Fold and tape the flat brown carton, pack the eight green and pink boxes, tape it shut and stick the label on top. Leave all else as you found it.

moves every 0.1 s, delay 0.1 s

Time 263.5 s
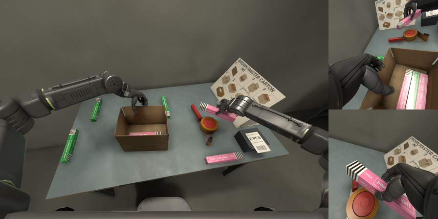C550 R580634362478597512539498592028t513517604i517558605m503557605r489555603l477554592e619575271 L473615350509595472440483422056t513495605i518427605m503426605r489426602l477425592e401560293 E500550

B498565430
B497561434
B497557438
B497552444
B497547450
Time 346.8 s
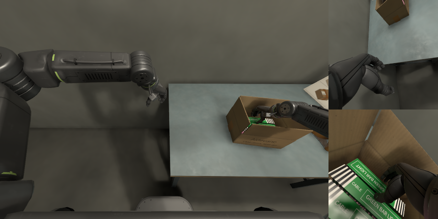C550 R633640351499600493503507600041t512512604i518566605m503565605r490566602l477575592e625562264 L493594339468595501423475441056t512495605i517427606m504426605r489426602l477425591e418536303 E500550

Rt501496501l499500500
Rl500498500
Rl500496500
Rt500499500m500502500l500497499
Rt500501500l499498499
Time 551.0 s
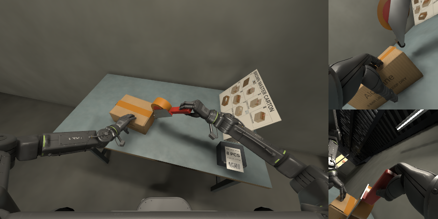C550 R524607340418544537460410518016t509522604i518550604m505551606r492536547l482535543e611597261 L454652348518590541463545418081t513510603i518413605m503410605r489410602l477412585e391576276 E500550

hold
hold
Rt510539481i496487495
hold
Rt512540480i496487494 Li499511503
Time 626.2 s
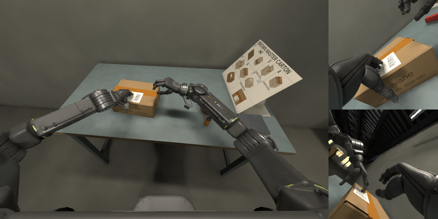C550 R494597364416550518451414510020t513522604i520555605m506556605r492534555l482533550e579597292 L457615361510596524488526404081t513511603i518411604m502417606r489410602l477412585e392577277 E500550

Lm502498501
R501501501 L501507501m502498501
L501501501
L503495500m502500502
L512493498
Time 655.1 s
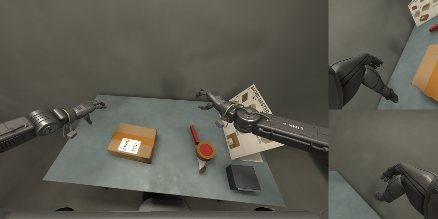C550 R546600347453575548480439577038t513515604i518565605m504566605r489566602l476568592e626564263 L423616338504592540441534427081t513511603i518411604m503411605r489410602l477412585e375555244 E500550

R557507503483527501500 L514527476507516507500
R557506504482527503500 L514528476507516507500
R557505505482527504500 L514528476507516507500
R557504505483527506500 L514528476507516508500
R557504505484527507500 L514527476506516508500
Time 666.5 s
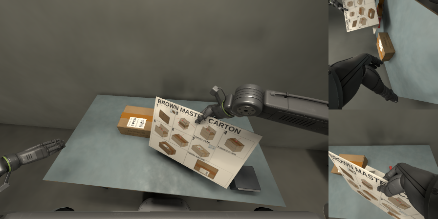C550 R535601321435573480531550581000t513532604i518541605m503541603r489540602l477539591e623554273 L371638305477571567405500468081t513510603i518411604m503411605r490410603l477412585e374544231 E500550

R436498491500481501500e458500550
R434499492500482500500
R434499492500485500500
R434499493500488500500
R434499494500491501500
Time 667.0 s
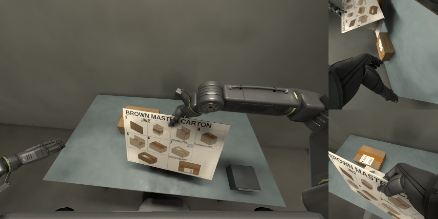C550 R507601317443573462506550586000t513532604i518541605m503541603r489540602l477539591e604556294 L371638305477571567405500468081t513510603i518411604m503411605r490410603l477412585e374544231 E500550

R434501495500494501500e437504532
R434504496500497501500e435503527
R435508498
R436509499
R442509500
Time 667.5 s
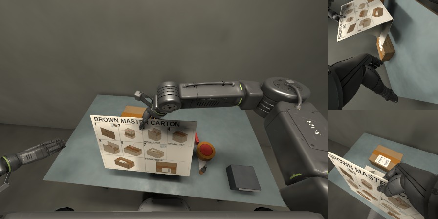C550 R477603315447573457498550586000t513532604i518541605m503541603r489540602l477539591e577557308 L371638305477571567405500468081t513510603i518411604m503411605r490410603l477412585e375544231 E500550

R449506501
R460504502e458503502
R470503502e467501501 Le499503498
R483509501e479505499
R494517500e489508499
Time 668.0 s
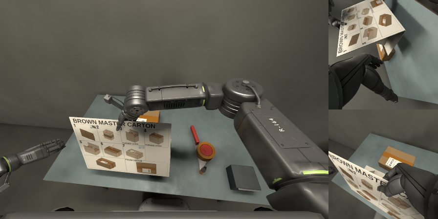C550 R456607316447573457498550586000t513532604i518541605m503541603r489540602l477539591e556560311 L371638305477571567405500468081t513510603i518411604m503411605r490410603l477412585e375544231 E500550

R500526500
R502532500
R502535499
R502535499
R502532499
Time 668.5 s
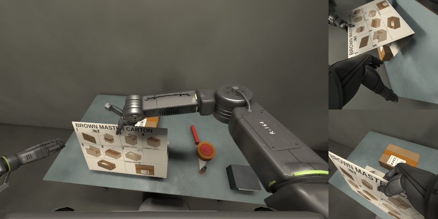C550 R453618316446572457498550587000t513532604i518541605m503541603r489540602l477539591e553566310 L371637305477571567405500468081t513510603i518411604m503411605r490410603l477412585e375544230 E500550

R502526499
R502520499
R501515500
R502512503
R502509506
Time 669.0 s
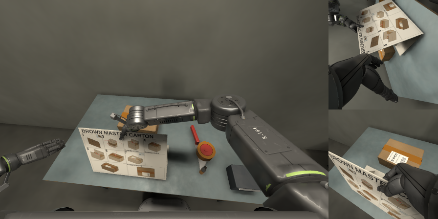C550 R453629316446572457498550587000t513532604i518541605m503541603r489540602l477539591e553573308 L371637305477571567405500468081t513510603i518411604m503411605r490410603l477412585e375544230 E500550

R502507508
R502506509e496498500
R502506508t503535479i497476486m502493496r502493496l499499500e495498500
R502506507e496500499
R502504504m500495498l500499499
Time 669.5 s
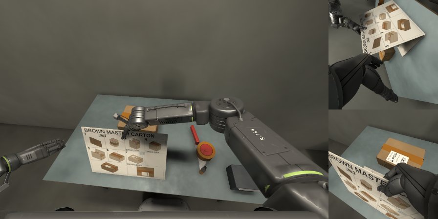C550 R454633319446572457498550587000t513532604i518541605m503541603r489540603l477539592e552574307 L371637305477571567405500468081t513510603i518411604m503411605r490410603l477412585e375544230 E500550

Rm498500501r501494496
hold
R501499499m500495497
hold
Rt501527486i498482490m500496497r501496498
Rt500510497i499494498m500499500r500499499l500499500
Rt500499500i500501500m500501501r500501500l500501500
Rm500502501r500501500l499502500
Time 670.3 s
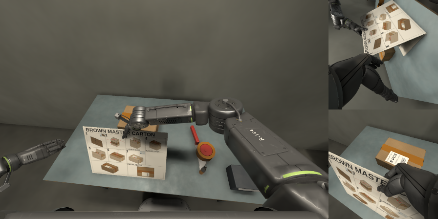C550 R454635321446572457498550587000t513531604i517542605m504542604r490540602l477539591e551575307 L371638305478571567405500468081t513510603i518411604m503411605r490410603l477412585e375545230 E500550

Rt500499499i500502500m500503500r500502500l501501500
Rt500499499i500502500m500503500r500503500l500503500
Rt500495499i500508500m500506500r500507500l499507500
Rt500490500i500514499m500511500r500513500l498514501
Rt500486501i500516500m500516501r500516500l498519501
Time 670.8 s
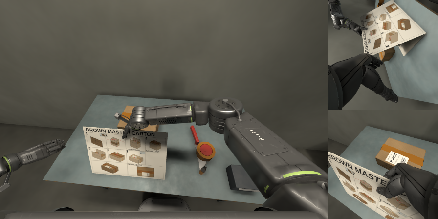C550 R454635321446572457498550587006t513528604i518546606m504546605r490545602l477543591e551575307 L371638305478571567405500468081t513510603i518411604m503411605r490410603l477412585e375545230 E500550

Rt500487501i500515500m500514501r500517500l499516501
Rt500493500m499510500r500511500l501513500
Rt500497500r500506500
hold
Rm500501500
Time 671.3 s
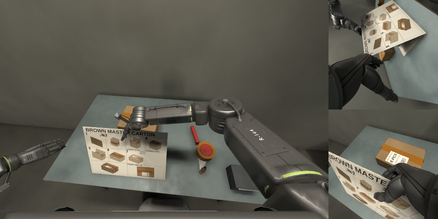C550 R454635321446572457498550587039t513513604i518565605m503565605r490565602l476566592e551575307 L371638305478571567405500468081t513510603i518411604m503411605r490410603l477412585e375545230 E500550

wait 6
R501498499
R501492503
R501484507
R501477512
R501473514
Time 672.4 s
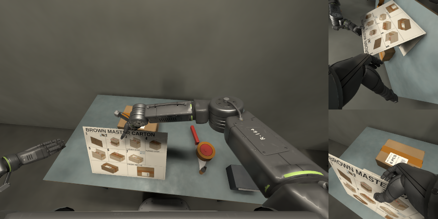C550 R454632323446572457498550587040t513513604i518566605m503565605r490566602l477567592e552574308 L371638305478571567405500468081t513510603i518411604m503411605r490410603l477412585e375545230 E500550

R501469516
R502465516t500498500i500503500m500503500r500503500l500503500
R511461513t500492500i500508500m500509500r500509500l501507500
R523460509t500487500i500513500m500514500r500514500l501510498e519477506
R538468500t500483500i500516500m500516500r500513500l500511496e536479504
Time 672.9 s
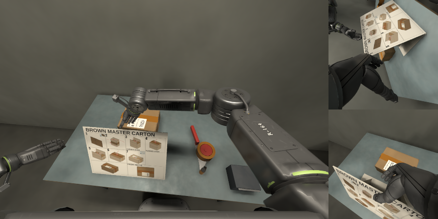C550 R456618330446573457498550587051t513508605i518571605m503571605r490572602l477573592e553567309 L371638305478571567405500468081t513510603i518411604m503411605r490410603l477412585e375545230 E500550

R550478491t500484498i500513499m500516500r500515500l500510496
R558485485t500490498i500508499m500510500r500511500
R560487483i500505499
R558489483l499505497
R553490484t500499500e549491485
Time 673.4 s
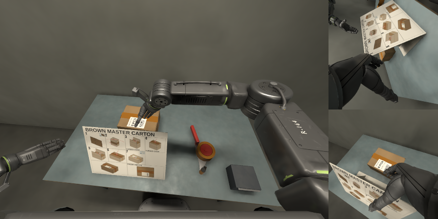C550 R477608326446573458499549587081t513490603i518589604m503589605r489590602l477584588e574560309 L371637305478571567405500468081t513510603i518411604m503411605r490410603l477412585e375544230 E500550

R543492486l499504498
R532494489
R519497493
hold
hold
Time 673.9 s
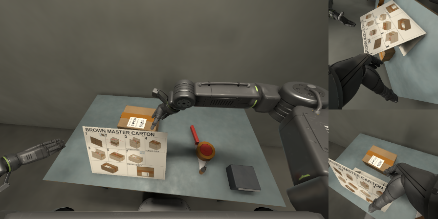C550 R492605322446573457498550587081t512489603i518589604m503589605r489590602l476588586e590558303 L371638305478571567405500468081t513510603i518411604m503411605r490410603l477412585e374545230 E500550

hold
hold
hold
R503499499
R504500498
hold
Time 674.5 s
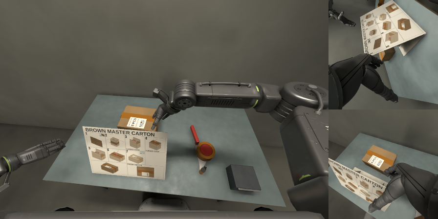C550 R493606322446572457498550587081t513489603i518589604m503589605r489590602l476588586e591558303 L371638305478571567405500468081t513510603i518411604m503411605r490410603l477412585e375545230 E500550

hold
R501499499
hold
hold
hold
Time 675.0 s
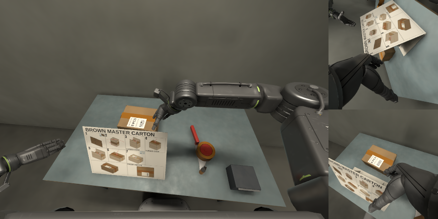C550 R493606322446572457498550587081t513489603i518589604m503589605r489590602l476588586e592558303 L371638305477571567405500468081t513510603i518411604m503411605r490410603l477412585e374545230 E500550

hold
hold
hold
hold
hold
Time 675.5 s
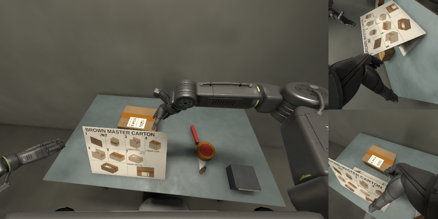C550 R493606322446572457498550587081t513489603i518589604m503589605r489590602l476588586e591558303 L371638305478571567405500468081t513510603i518411604m503411605r490410603l477412585e374545230 E500550

done
